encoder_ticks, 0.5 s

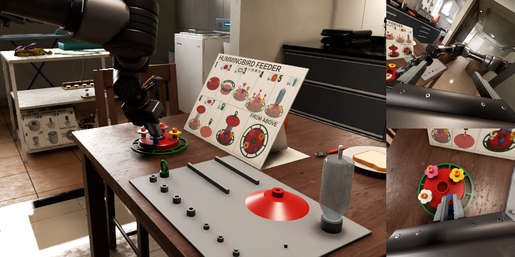R joints 75 21 -101 77 -43 -32 -56, 684 -133 69, 55 11 -83, 20 -98 0, 13. L joints 37 38 -13 129 -58 14 -82, 443 97 411, 11 -99 -7, -92 -13 36, 110. Torso joints 762. Base. Camera -30 -921 422, 71 63 -31, 67 -75 0
2907,2283,894,2923,1560,1689,1412,13,2473,2477,1896,3511,1384,2209,1121,110,762,0,0,2048

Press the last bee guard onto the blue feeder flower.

2907,2282,894,2922,1560,1690,1412,26,2472,2477,1896,3512,1384,2209,1121,110,762,0,0,2048
